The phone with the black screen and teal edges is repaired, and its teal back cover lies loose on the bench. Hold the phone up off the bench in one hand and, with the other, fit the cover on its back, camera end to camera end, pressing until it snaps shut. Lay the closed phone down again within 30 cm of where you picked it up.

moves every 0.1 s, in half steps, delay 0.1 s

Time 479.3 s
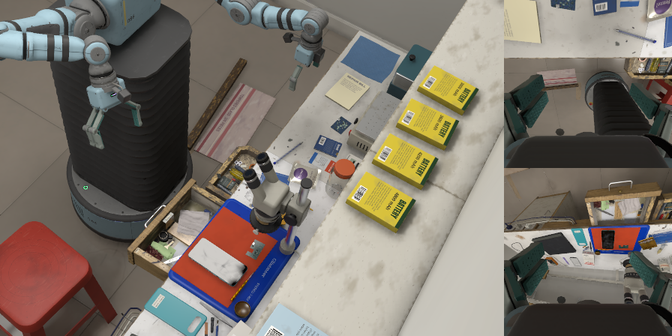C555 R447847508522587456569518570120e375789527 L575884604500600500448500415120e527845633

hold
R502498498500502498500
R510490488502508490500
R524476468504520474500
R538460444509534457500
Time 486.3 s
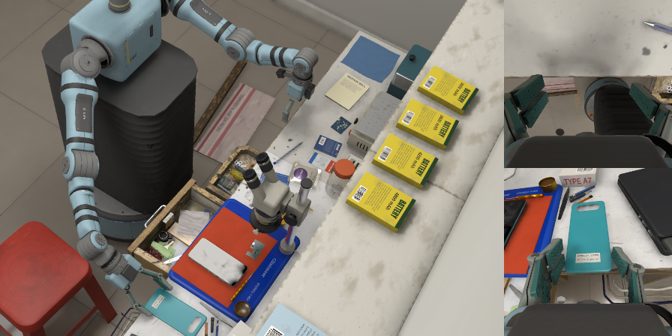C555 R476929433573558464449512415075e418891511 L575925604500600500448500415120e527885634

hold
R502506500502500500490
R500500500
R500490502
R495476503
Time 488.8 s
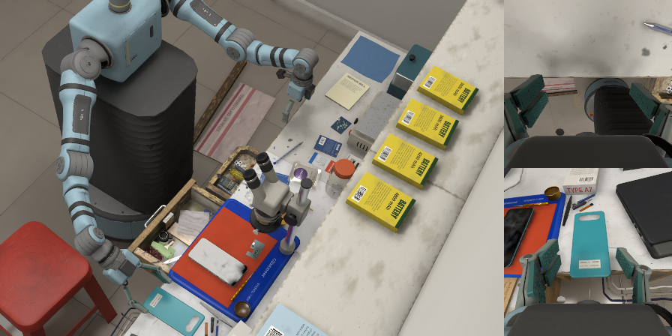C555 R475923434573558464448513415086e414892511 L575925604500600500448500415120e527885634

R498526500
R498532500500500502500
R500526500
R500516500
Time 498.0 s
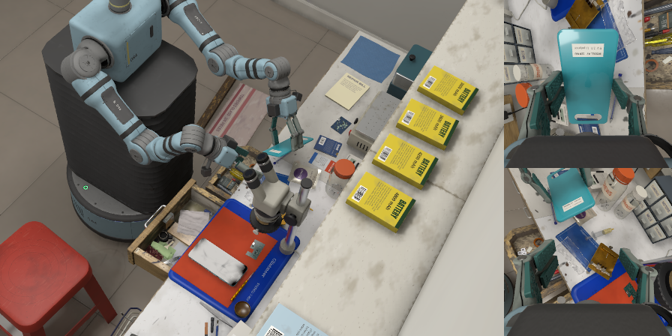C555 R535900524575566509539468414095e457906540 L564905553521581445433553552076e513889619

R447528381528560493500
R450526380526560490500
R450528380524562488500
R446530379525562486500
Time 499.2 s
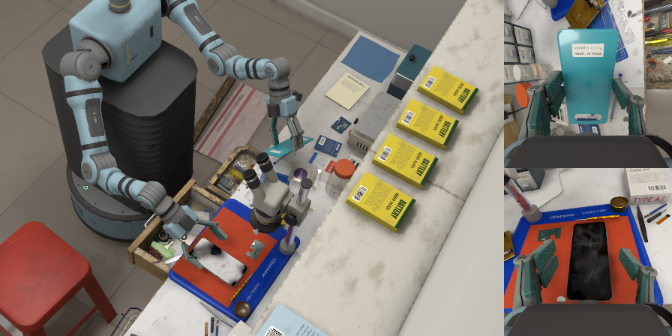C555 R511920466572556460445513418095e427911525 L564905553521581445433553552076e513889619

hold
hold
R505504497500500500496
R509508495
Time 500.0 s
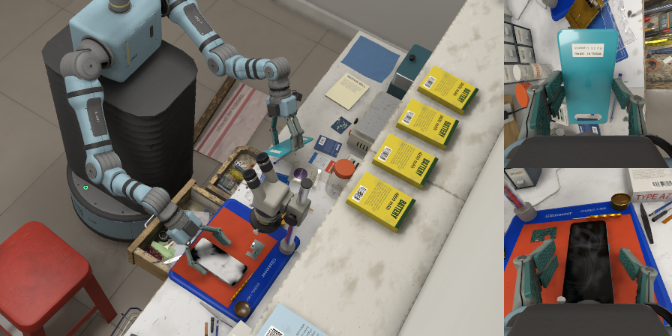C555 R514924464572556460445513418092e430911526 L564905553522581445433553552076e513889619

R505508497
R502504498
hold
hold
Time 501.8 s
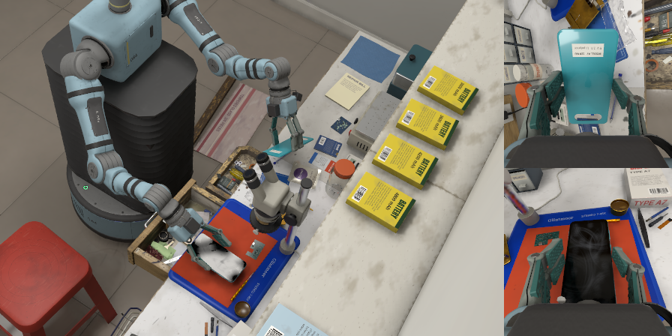C555 R514919464572557460444512418075e432909525 L564905553521581445433553552076e513889619

hold
hold
hold
R489494502503500507500 L492494497499504508500
R477486502508500514500 L485490495495510515500
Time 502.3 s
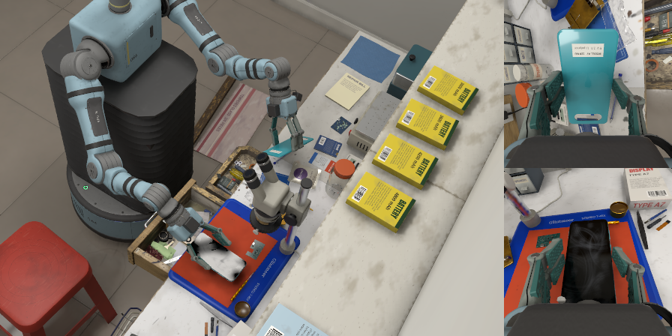C555 R514918464572557460444513418075e431909524 L564905553521581445433553552076e513889619

R461474505516498523500 L471480491490516525500
R448466509525496531500 L460474487484520534500
R450458522537494533500 L451468488483522540500
R463458538549494531500 L449468489483522540500
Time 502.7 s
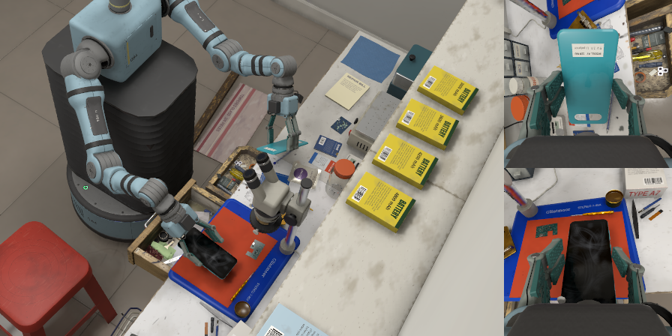C555 R507914465563571468444513418075e432902520 L559901551503579439430545556076e517884621

R491458561559492524500 L461472493486518532500
R521460581564492515500 L472480495490512525500
R548466598568494506500 L486490500494506513500
R565472609567496499500 L496496501
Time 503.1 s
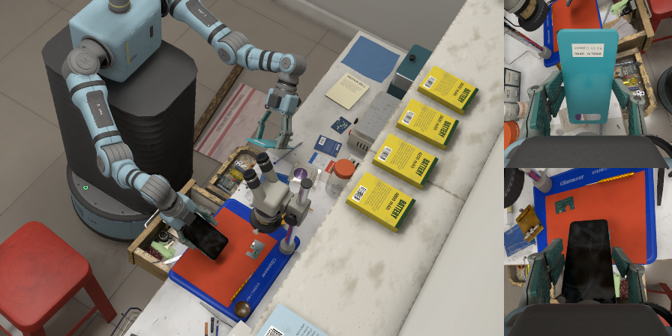C555 R504906476551586503444535425075e443885517 L551896549477571434429534561076e521878623

R574480612566502495500
R578486613566508495500
R577492609567514497500
R572498602569518502500
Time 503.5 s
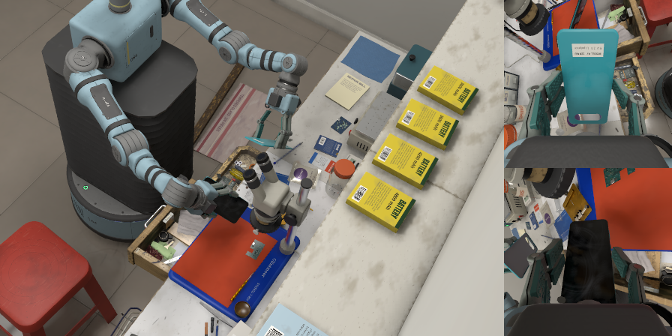C555 R519902499552575541444566450075e453876521 L550896549475570433428534561076e521878623

R562502590568522506500
R555506581568524508500
R547508571567526512500
R538510561567526514500
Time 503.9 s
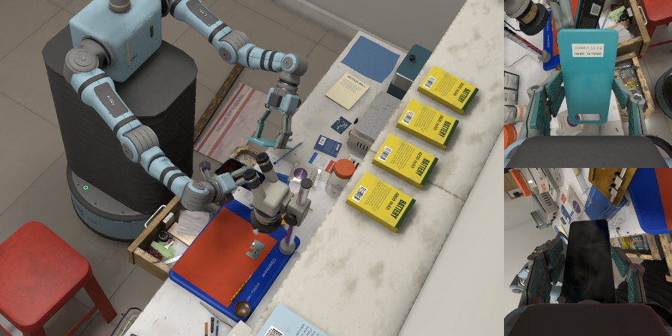C555 R532903518558551564437578495075e458879525 L550896549475570433428534561076e521878623

R531512556566524515500
R528514551568524518500
R526516547567522522500
R529514544563520523500
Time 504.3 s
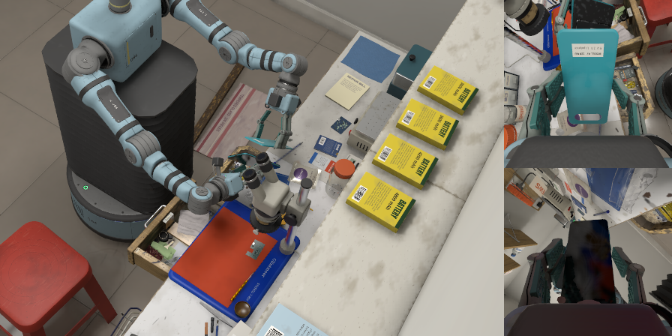C555 R540905530566526571432561541075e458892530 L550896549475570433429534561076e521878623

R529506542552518519500
R527498541540514515500
R519490532525508508500
R510488522511504504500
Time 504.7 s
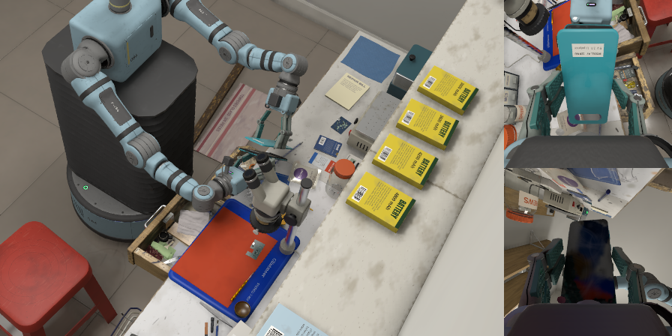C555 R546907538572510569432531567075e458902537 L550896549475570433429534561076e521878623

hold
R501498504
hold
R500498500
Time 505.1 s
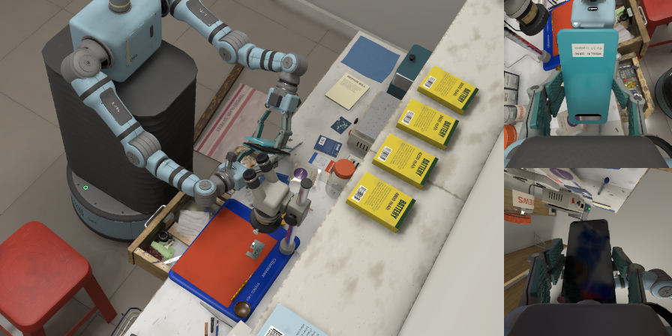C555 R547906541573508568432526569075e458904539 L550896549475570433429534561076e521878623

hold
L498502498
L497504495
L495508493
L495510491
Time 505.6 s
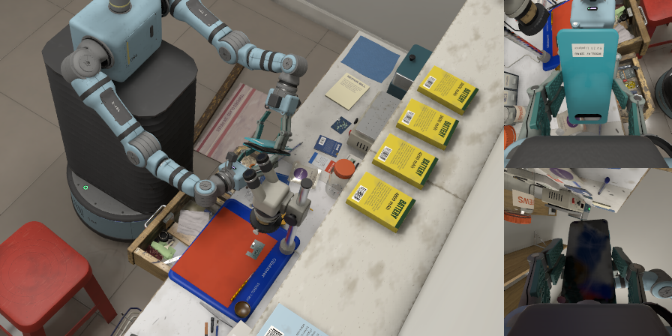C555 R547905541573508568432526569075e458904539 L550896549475570433429534561076e521878623

L497510491
L497508491
L497506493500500500500
hold
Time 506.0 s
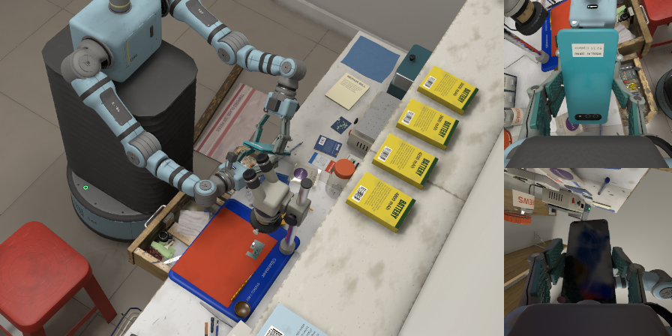C555 R547906541573508568432526569075e458904539 L549898547475570433429534561076e520878622

L498502500
hold
hold
L498502500500500500510
hold
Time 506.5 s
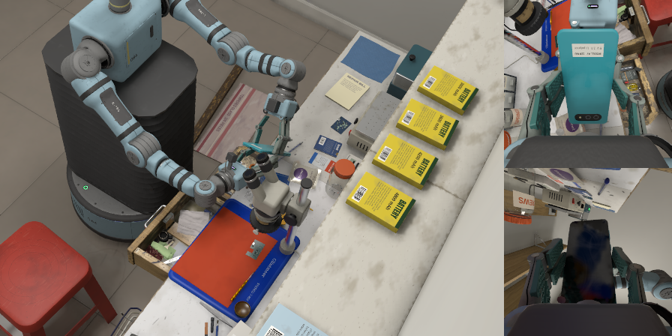C555 R547906541573508568433526569075e458904539 L549899546475570433428534561076e520878622

hold
L500498500
R500498500502500500500 L502496502
L505494509
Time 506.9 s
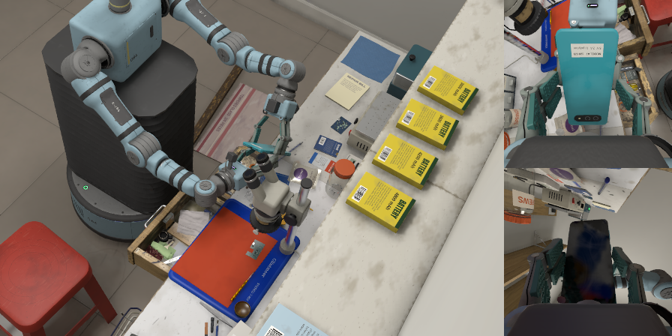C555 R547905541573508568432526569075e458904539 L549899546475570433428534561086e520878622

L506494513
R498500502 L507492515500502500500
L506494511
hold
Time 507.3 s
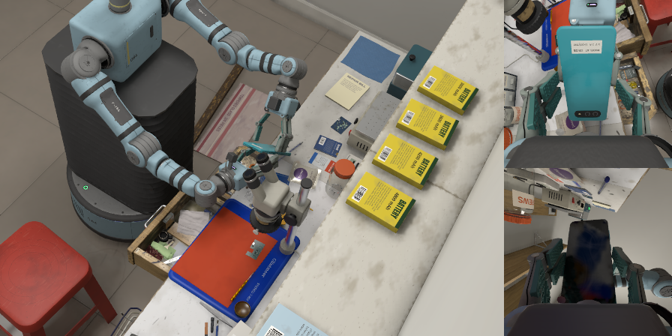C555 R547905541573507568432525569075e458904539 L550898548475570433429534562086e521878623

R500498500
L500498500500500500460
L500498500500500500460
L500498502500500500460
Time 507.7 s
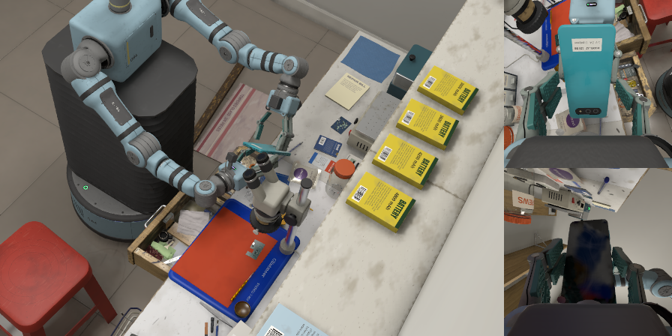C555 R547905541573507568432525569075e458904539 L551898549475570433429534562082e521877623

L500500502500500500469
hold
hold
hold
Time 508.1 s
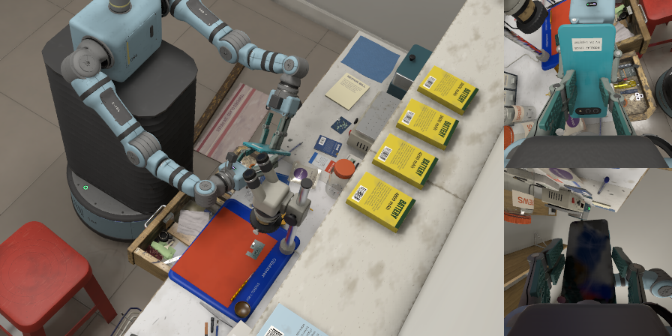C555 R547905541573507568432525569075e458904539 L551898549475570433429533562036e522877623

L498500500
L498502498
R500498502 L497504495
R502498502 L497504495
R503496505 L497506493
R505494509 L495508491
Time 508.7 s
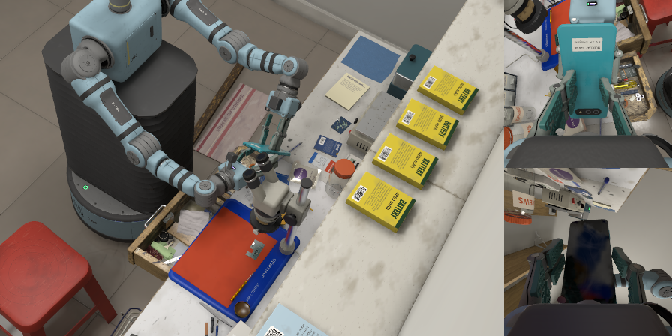C555 R547906541573508568433525569075e458904539 L551898549475570433429533562036e521878623

R504492511 L493508491
R506488513 L492510488
L492512486
R507486515 L490512486
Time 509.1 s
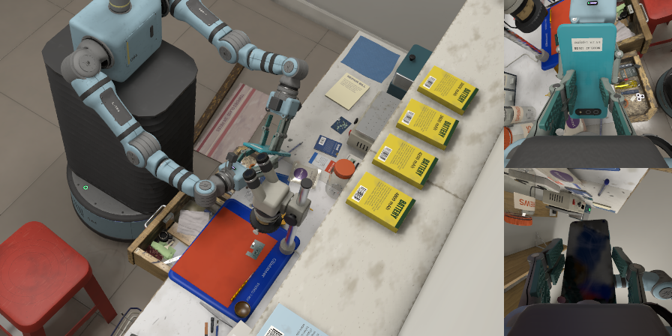C555 R547906541573508568433525570075e458904539 L551899548475570433429533562036e521877623

L490512488
L490512488500500502504
R506488515 L492508490
R504490513 L493504495500500500508
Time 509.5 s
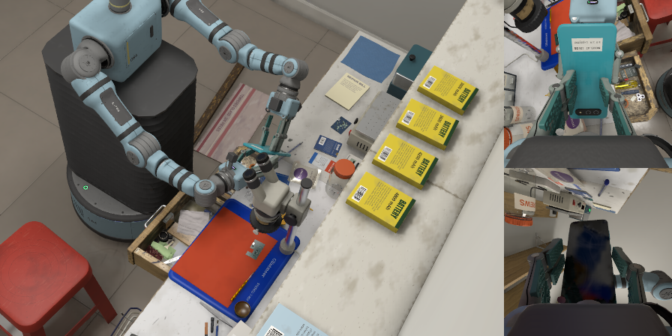C555 R547906541573509568433525570075e458904539 L551899548475570433429533562037e521877623

R503492509 L496498501
R501496504 L499494506500500500509
R500498502 L501492508
R498500498 L503490509
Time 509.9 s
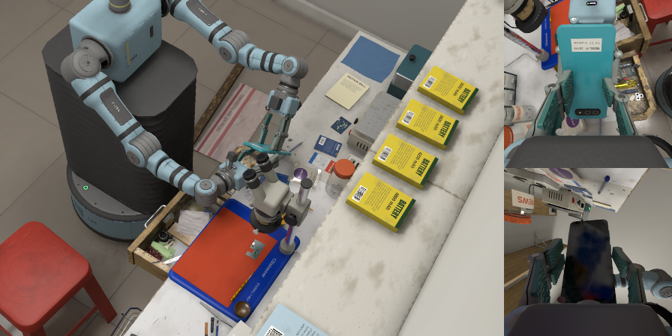C555 R548905541573507568432525569075e458904539 L551898549475570434429533562046e521877623

R496500497 L501492506
hold
hold
hold
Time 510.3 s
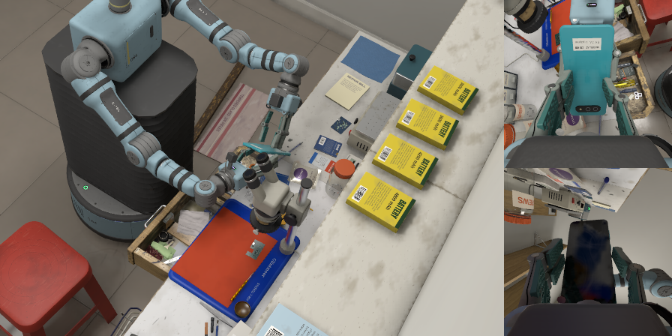C555 R547906541573507568432525569075e458904539 L551897550475570434429533562046e522877624

L503494507500500500540
L506486515500500500540
R497502495496500497500 L511478530500500500540
R493504491489498494500 L517476542500500500536
R487502483475492490500 L525476553
